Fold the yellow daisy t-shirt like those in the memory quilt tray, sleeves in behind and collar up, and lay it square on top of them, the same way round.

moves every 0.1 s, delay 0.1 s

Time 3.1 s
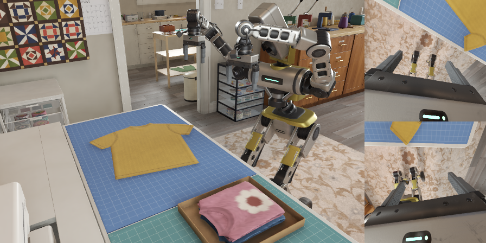C524 R517578618500600500432500574110e542549680 L559583524500600500432500574110e630545525

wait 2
R500500499499501500500
R501500499497502500500
R501500498496504499500
R501500497494506498500e504501506
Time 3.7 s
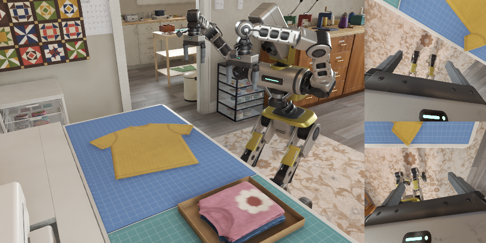C524 R517578617500600497434502575110e542549680 L559583524500600500432500574110e630545525

R501500496492507498500
R502499495491508498500e505503511
R502499494489510497500e506503512
R503498493487511496500e506506514
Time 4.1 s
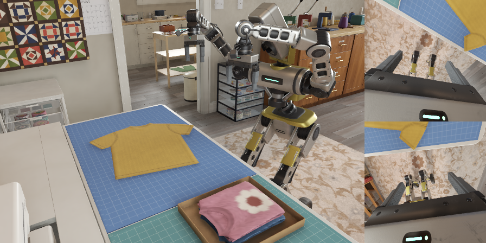C524 R518577615502599484444514581110e544550684 L559583524500600500432500574110e630545525

R502497492485513495500e505508515
R502495490484514493500e506508515
R504493489483515491500e506510516
R504490488481516489500e506512517
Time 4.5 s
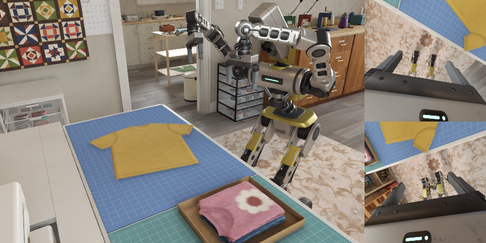C524 R519576611504592461463538585110e547553690 L559583524500600500432500574110e630545525

R503488487479517487500e506514518
R503485487478517485500e505516518
R503481487478517483500e504518517
R502477488477517480500e503519516
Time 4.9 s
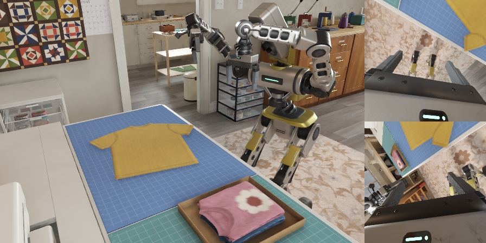C524 R520570605507573432495569573110e550559698 L559583524500600500432500574110e630545525

R501475489475516476500e503521516
R501472490474515473500e502522514
R499469492475514470500e500524512
R497467495475512468500e498524510
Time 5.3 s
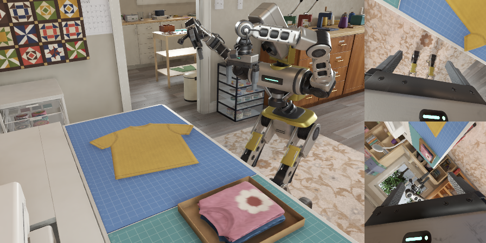C524 R521558600508537408540584537110e551568705 L559583524500600500432500574110e630545525

R496466497474509465500e497525509
R494466499474507462500e494526506
R492468501475505460500e493526504
R490471503476502459500e492525502
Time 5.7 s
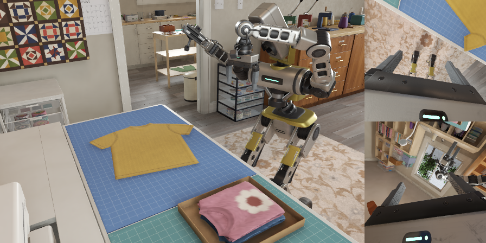C524 R518543600503494400583556499110e550579708 L559583524500600500432500574110e630545525

R488475504477499457500e490524499
R487479502478496456500e488521496
R486484500480494456500e487518494
R486490498482493455500e485517492
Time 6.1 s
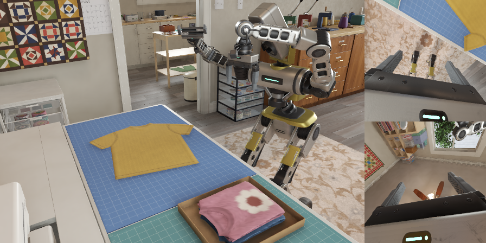C524 R513532601490460409599491493110e546589708 L559583524500600500432500574110e630545525

R487496495483492455500e485513490
R490501491484490456500e484509488
R491509486488490456500e484506488
R494514484490491457500e485503487
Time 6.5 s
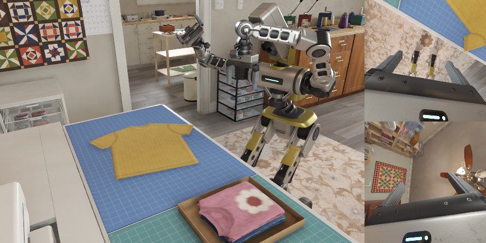C524 R508532598470450418570431517110e539595704 L559583524500600500432500574110e630545525

R498520481492491458500
R501527476493491457500
R503534470495491455500e483492480 Le500500499
R505540466497490454500e485487480
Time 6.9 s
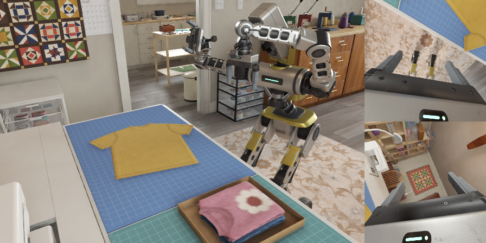C524 R507542588454465419512407534110e532596697 L559583524500600500432500574110e630545525

R508548460498490449500e484481476
R510548462501493454500e485482476
R510545469502496459500e489481477
R511544474503500462500e490482478
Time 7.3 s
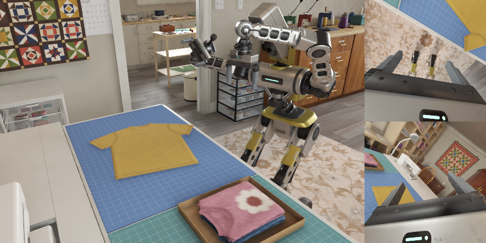C524 R510561573450497413446423534110e525590688 L559583524500600500432500574110e630545525

R511543479504503465500e493481478
R511543484504506468500e495480480
R510541490505509471500e497480481
R508539495506511473500e499480482
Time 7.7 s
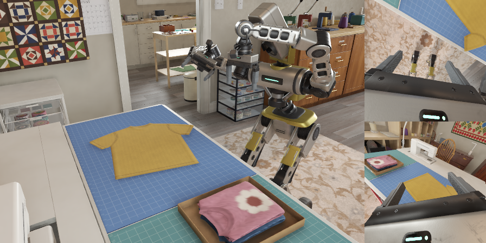C524 R515580564451526417416459537110e521581678 L559583524500600500432500574110e630545525

R506536499506513476500e500481484
R504532503505514480500e502481485
R503530506505515483500e503482486
R502527508505516485500e503483487
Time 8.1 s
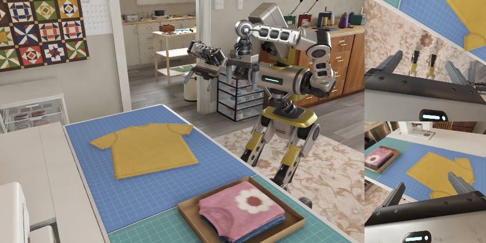C524 R517596564448550430416486552110e521573671 L559583524500600500432500574110e630545525

R500523509505516487500e503484488
R499519511504515490500e504485490
R498517512503514492500e505486492
R498514511503514493500e504488492
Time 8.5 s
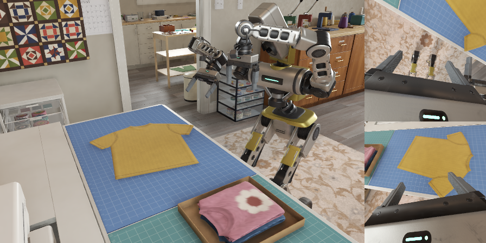C524 R517606569444563447429497571110e523566666 L559583524500600500432500574110e630545525

R498511510502513495500e504490492
R498510510502511496500e504491494
R498507509502509497500e504492496
R498505507501507498500e503494497
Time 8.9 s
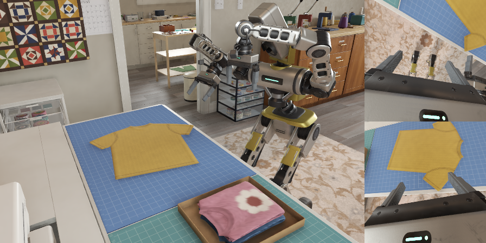C524 R516611573440569459444500583110e524561663 L559583524500600500432500574110e630545525

R499504505501505498500e502496498
R499502504501503499500e502497498
hold
R500500500500501500500
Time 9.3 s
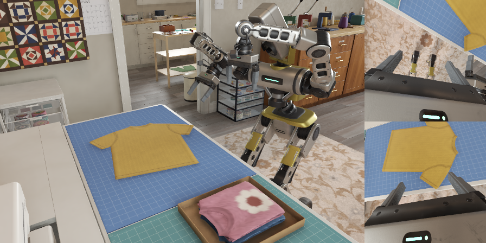C524 R515612575439571464449500586110e525559662 L559583524500600500432500574110e630545525

hold
hold
hold
B504500496
B516500484
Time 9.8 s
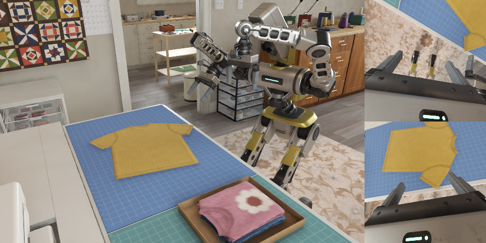C524 R516612575439571465450500587110e525559661 L559583524500600500432500574110e630545525

R499501500 B531499467
R498502500 B544498454
L498501500 B551498447
B551498447
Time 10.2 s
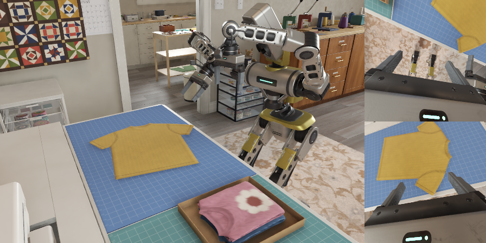C524 R503612578436571470458500591110e521559663 L542583523500600500439500579110e612545517

B544498453
B532498465
B517499482
hold
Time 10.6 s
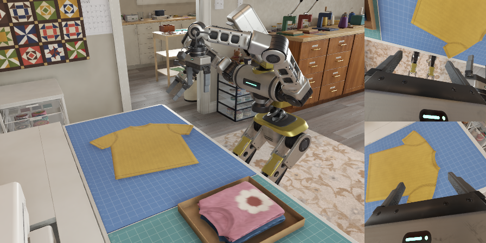C524 R484612585432571480471500596110e514559666 L514584525500600500451500587110e583545509

hold
hold
hold
R500500499
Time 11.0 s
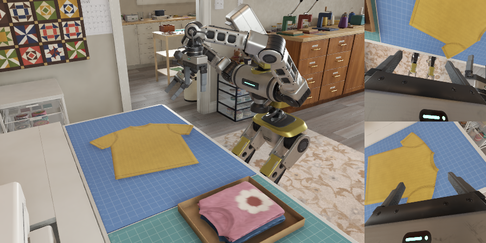C524 R483612586432571480472500596110e513559667 L514583525500600500452500588110e582545509

hold
hold
hold
R501501500 L500502499
R501502499500501500497 L500504499500500501497
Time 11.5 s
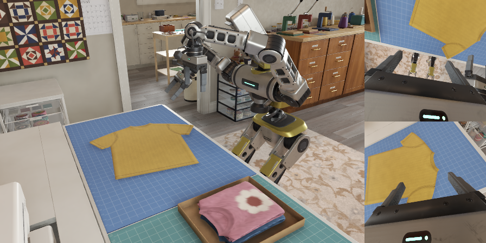C524 R483612585432571480472500596110e513559666 L513583525500600500452500588110e582545509

R502504499500502499500 L500507498499501502500
R504506498500502499497 L499509496499501502497
R505507498500503499500 L499513495499501502500
R505509497500504498495 L499516494499501503496
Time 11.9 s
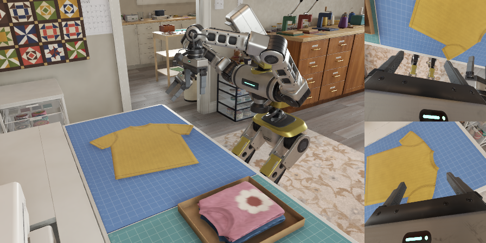C524 R484614585432571482474500597104e513558664 L513586524498600499452500588104e583545507

R507511497500504497500 L499518494498502504500
R508512496500504498495 L499521493498502505495
R508513496500505498500 L499523492498502505500e509502490
R509514496501506497495 L499524491498502505494e508502491
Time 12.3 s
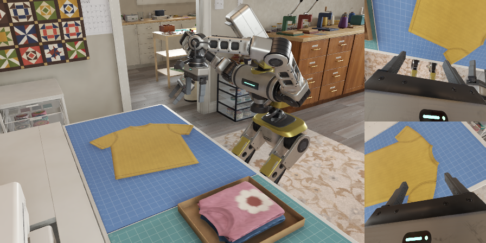C524 R487618583434573486481501598094e511557659 L513595521492600497455499589095e586547502

R509515496501506497500 L498525491497502505500e507504489
R509515495500506497494 L498527490497503506494e507505488
R510516495500506496500 L498529490498503506500e507506488
R511517495500507496494 L498529490498502506494
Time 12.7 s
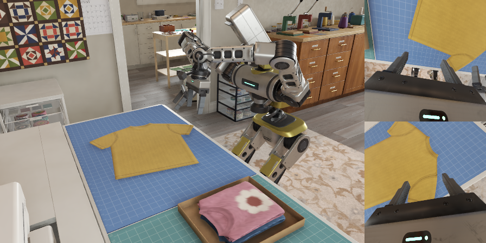C524 R491625581436576492490501599083e509557650 L512606517483598493458499591083e589548497

R510517495500507497500 L498530490497502506500
R510517495500507497494 L499530490497503506494
R511517495500506497500e498502479 L499529490497503506500e504514484
R511517495500506497495e499502479 L498529490497503506495e502520481
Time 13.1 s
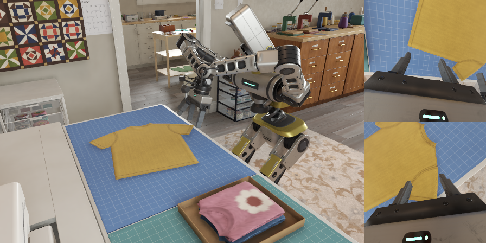C524 R496632579440580499501502600071e507558641 L511619513474596491462499592071e591552492

R510517495500507496500 L498528490498503506500
R510516495500506496494 L498527490498502506495e502516487
R510515496500506497500 L498526491497502506500e502519486
R509514496500506497496 L499526491498502505495e502521486
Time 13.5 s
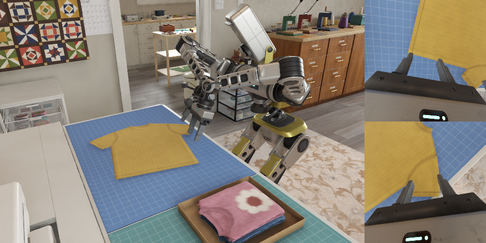C524 R500640577444583505511502599060e505560632 L510632508465593488466499594061e591560485

R508513496500505497500 L499523492498502505500e502517489
R507513496500504498497 L499521493498502505497e501516491
R506511497500504498500 L499519494498502504500e501515492
R506510497500504498500 L499517494498501503500e501515492
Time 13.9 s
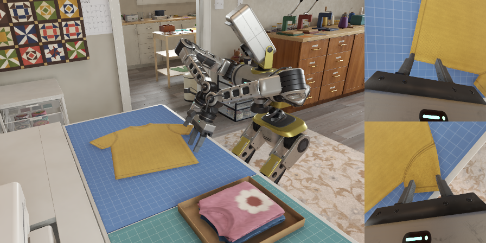C524 R504646575448585509519501598053e505563625 L509643505457589487469499595053e592568480

R505508498500503498500 L499514495499501503500
R504506498500502498497 L499511496499501502497
R503504499500502499500 L500508497499501502500
R502503499 L500505498
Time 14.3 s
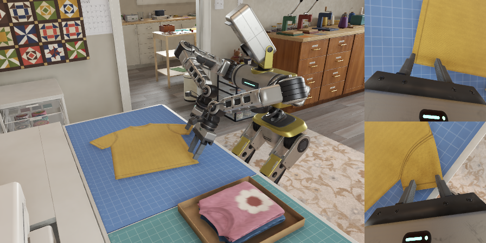C524 R506650573451586512524500597050e504565622 L509649502453587486471500596050e592573477

hold
hold
hold
R500501500 L500501500
R500502500 L500502500e500506498
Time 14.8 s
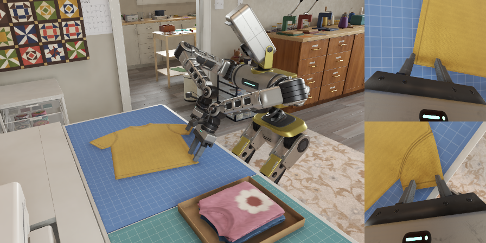C524 R506650573451586512525500597050e504566621 L509650502452587486471500596050e592574477

R500504500 L500504500e501510496
R500504500 L500504500e500509497
R500503500 L500503500e500505498
R500504500 L500503500
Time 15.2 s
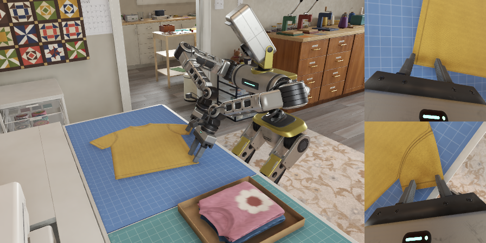C524 R506651573451586512525500597050e504567621 L509652502452587486471500596050e593577475

L500503500
hold
hold
R500503500500500499493 L499503501500500500493
R500503500500500499490 L499502503500500500490
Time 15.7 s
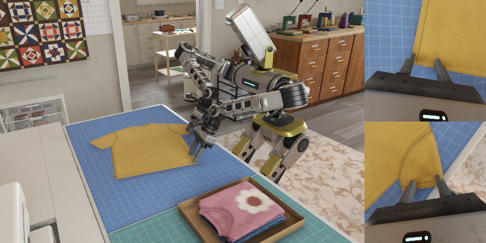C524 R506652573451586512525500597050e504567620 L509652502452586485471500596050e593578475

R500502500500500499492 L499502504501500499490
R500502501500500499490 L499502504501500499490
L499502504
R500502500500500500494 L499502504500500500495
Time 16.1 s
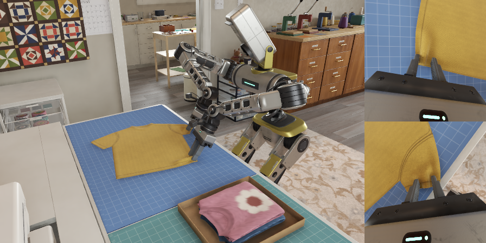C524 R507652573451587512525500597031e504567621 L508652503452587485471500596030e592578476

L499502504
R500502500500500500494 L499502504500500500494
L499502504
R500503501501500499494 L499502504501500499493
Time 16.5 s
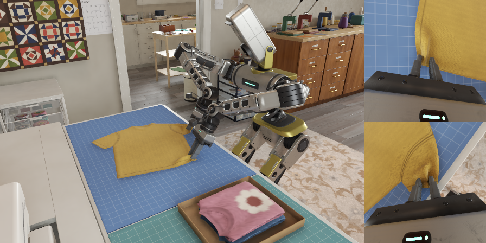C524 R507652573451586512525501597019e504567620 L508652505452586485471500596020e591577476

L499502504
R500502501500500500493 L499502504500501500494
R500502501500500500493 L499502504500500500494
L499502503
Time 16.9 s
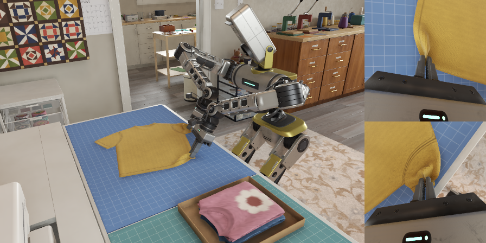C524 R507652573451586512525500597005e504567620 L507652506452586485471500596005e590577477

L499502502
hold
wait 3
R499501500500500499500
R498499500500499498500 L499501501501501498500
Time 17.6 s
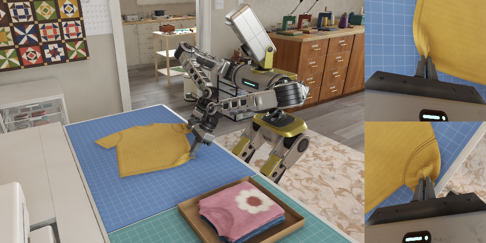C524 R507652573451586512525500597005e504567620 L507652507452586485471500596005e589577477

R495496499500498497500 L498499500501501497500
R493492498500497497500 L497497499501500497500
R492488497500496496500 L497494499501500496500
R491486497500496494500 L496493499502500495500
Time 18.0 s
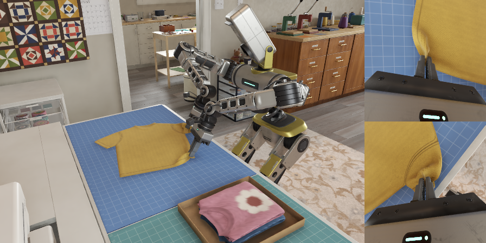C524 R505650573454588511522499598005e503566624 L506651507455588486471500596005e588577478

R489485497500495493495 L496492499502500494500
R488484496500494493500 L496492499502500493500
R487483496500494493500 L495491498502500493500
R486483496500494493500 L494492498502500493500
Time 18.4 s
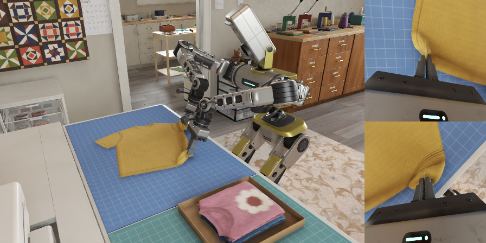C524 R500643571462592507514498599003e502565632 L505648506463592489471500596005e586576480

R486483495500494492500 L494492498502500493500
R486483495500493492500 L495492499503500492500e490497508
R485485496500493492500 L495492498503500492500
R485487496500493492500 L494493498502501492500
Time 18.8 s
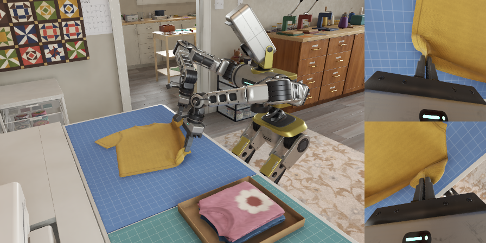C524 R494635569473596504504497600003e502566637 L502644505474596492472500596005e581575483

R486489495499493492500e499502502 L494495499502500492500
R486490495500493492500 L495496499502500493500
R487492496500494493500 L495496498502500493500
R488495496500494493500 L495497498502500493500
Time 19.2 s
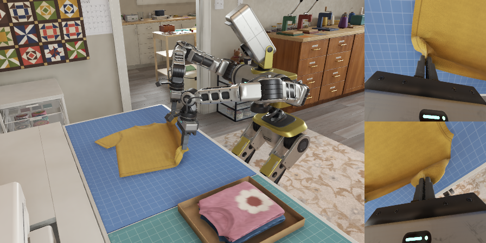C524 R487630568485599501493498600003e501568639 L500641505486599495472500596005e576576487

R489496497500494494500 L496498499502500494500
R491497497500495495500 L497499499502500495500
R492498497500496495500 L497499499502500496500
R493499498500497496500 L497500499501500497500
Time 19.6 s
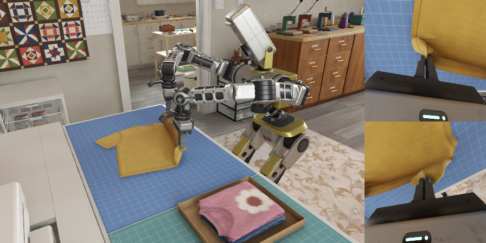C524 R482628566495600500484499599003e500570637 L498640504496600499472500596005e571578491

R495500498500498498500 L498500499500500498500
R497500499500499499500 L499500500500501498500
hold
hold
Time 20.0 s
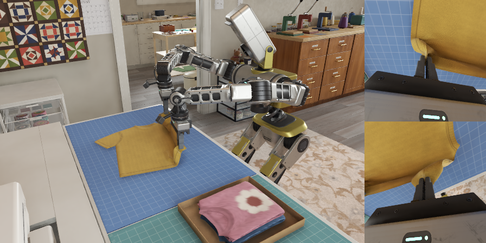C524 R480627566499600500481500598003e499572635 L497640504500600500473500596005e568579493

hold
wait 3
L501500500
R501500501 L502500500 B501500500
R503500502 L502500501 B503500500
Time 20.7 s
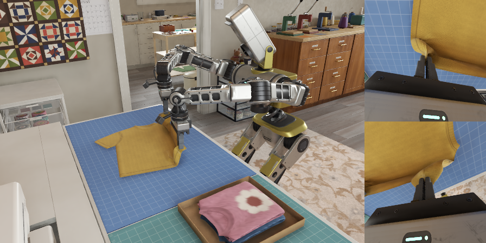C524 R480627566499600500481500598003e499572635 L497640504500600500473500596005e568579493

R504500502 L503500502 B504500500
R505500502 L505500503 B505500500
R506500503 L507499504 B507500500
R507500505500500499500 L507500504 B509500500
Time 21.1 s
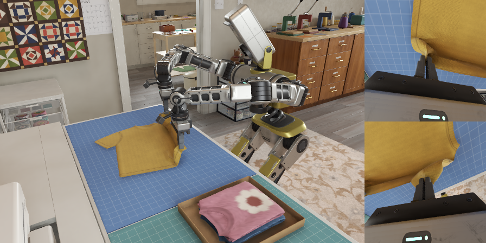C524 R480627566499600500481500598003e498571636 L498640504500600500473500596005e568578491

R508500505 L508501505 B510500500
R510500505 L509500506e507495496 B511500500
R511500506 L510500506e507493497 B512500500
R511500507 L511500506 B513500500
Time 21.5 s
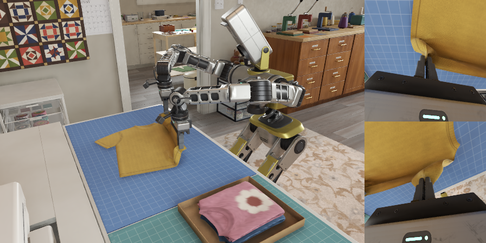C524 R480627566500600500481500598003e494571636 L497640504500600500473500596005e567577487

R511500507e502495508 L512500507 B513500500
R512500507 L513500507 B514500501
R513500508 L513500507 B515500501
R514500507 L513500508 B516500500
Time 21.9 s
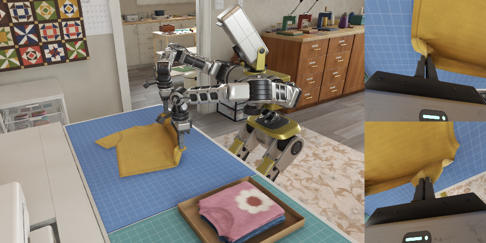C524 R480627566500600500481500598003e490570637 L498640504500600500473500596005e565574482

R514500508 L513500508 B516500500
R514500508 L514500508 B516500500
R514500508 L514500509 B516500500
R514500509 L514500509 B516500500
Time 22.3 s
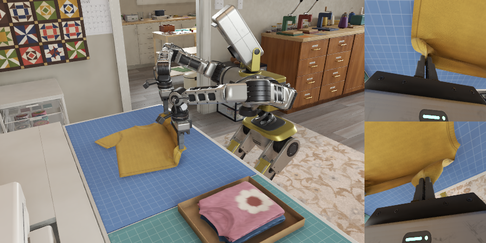C524 R480628565500600500481500598003e484569638 L497640504500600500473500596005e563573476

R514500508 L514500508 B516500500
R513500508 L514500507 B516500500
R513500508 L513500508e507494498 B515500500
R513499507 L512500508e506494499 B515500500
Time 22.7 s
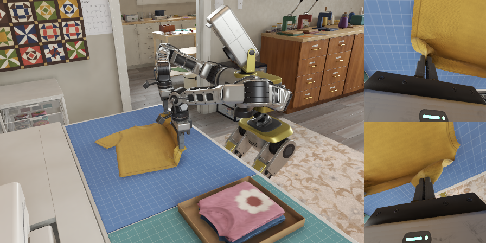C524 R480628566500600500481500598003e479569638 L497640504500600500473500596005e560572470

R512499507 L512500507e506497498 B514500500
R511500506 L511500506e506498498 B513500500
R511500506e503496505 L511499506e505497498 B512500500
R510500506 L510500506 B512500500
